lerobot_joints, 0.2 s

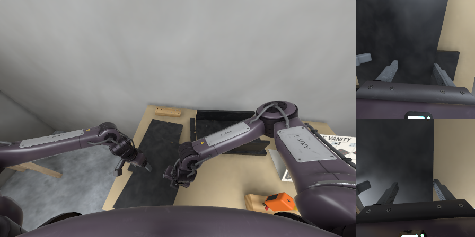R joints 79 17 -118 118 -52 -30 22, 279 25 850, 9 24 -97, -33 -91 -25, 84. L joints 68 61 -100 115 -60 -8 119, 342 188 854, -9 -24 -97, 33 91 -26, 84. Torso joints 797. Base. Head 0 50. Camera 133 2 1503, 64 0 -77, 0 -100 0
{"right_j1.pos": 78.6, "right_j2.pos": 16.7, "right_j3.pos": -117.8, "right_j4.pos": 117.7, "right_j5.pos": -51.9, "right_j6.pos": -30.4, "right_j7.pos": 22.2, "right_grip.pos": 76, "left_j1.pos": 68.5, "left_j2.pos": 61.0, "left_j3.pos": -99.7, "left_j4.pos": 115.0, "left_j5.pos": -60.4, "left_j6.pos": -8.3, "left_j7.pos": 118.9, "left_grip.pos": 76, "t1.pos": 796.8, "forward.pos": 0.0, "left.pos": 0.0, "turn_left.pos": 0.0, "pan.pos": -0.1, "tilt.pos": 49.9}

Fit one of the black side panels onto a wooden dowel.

{"right_j1.pos": 78.4, "right_j2.pos": 17.2, "right_j3.pos": -117.3, "right_j4.pos": 117.7, "right_j5.pos": -48.6, "right_j6.pos": -31.5, "right_j7.pos": 20.3, "right_grip.pos": 73, "left_j1.pos": 67.8, "left_j2.pos": 60.9, "left_j3.pos": -99.4, "left_j4.pos": 115.4, "left_j5.pos": -58.7, "left_j6.pos": -6.3, "left_j7.pos": 118.4, "left_grip.pos": 72, "t1.pos": 797.2, "forward.pos": -3.2, "left.pos": -0.1, "turn_left.pos": -0.2, "pan.pos": -0.1, "tilt.pos": 49.9}
